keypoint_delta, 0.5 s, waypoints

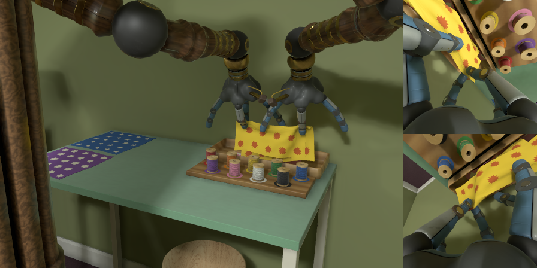R 314 294 1131, 17 93 33, 23 -36 90, 0, tips 0 -5 181, 121 0 174, 0 14 181, -122 0 174. L 144 302 1213, 17 93 34, -22 37 -90, 1, tips 0 0 176, 122 0 174, 0 -20 176, -121 0 174. Base. Camera 1232, 0 27 96, 100 0 0

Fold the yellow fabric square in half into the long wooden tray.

R500519506499499501499499501t500509495i501500500m500488494r500500500 L498515506501498504499502496t500499499i501500500m500501499r500500500 B500500500
